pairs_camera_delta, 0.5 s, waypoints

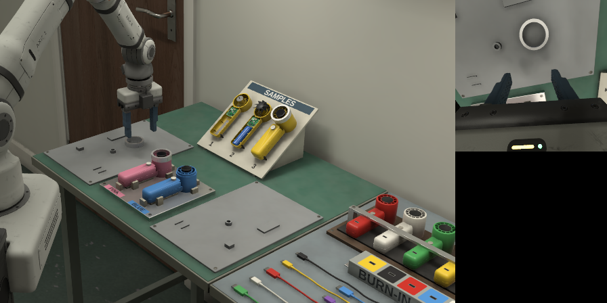R -232 -59 2026, -3 89 45, 82 -24 51, 65. Base. Camera 942, 2 -89 -45

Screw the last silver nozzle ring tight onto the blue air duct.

position x=-25 y=+4 z=+62 rotation rx=+0.8 ry=-17.9 rz=-9.2 | base forward=+0 left=+0 turn_left=+0.0
